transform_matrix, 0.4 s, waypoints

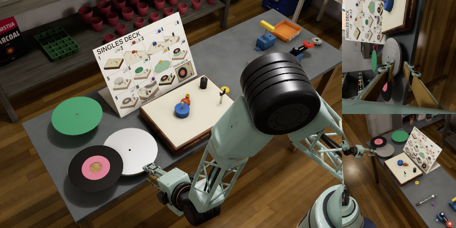R 566 480 90, 81 0 -58, -58 0 -81, 34. Camera 0 806 1207, 52 -38 -76, -58 -81 1
matrix: 0.000 -0.580 0.815 0.566 -1.000 -0.002 -0.002 0.480 0.002 -0.815 -0.580 0.090; gripper: 0.034

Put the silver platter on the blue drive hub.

matrix: -0.003 -0.324 0.946 0.562 -1.000 0.008 0.000 0.480 -0.007 -0.946 -0.324 0.062
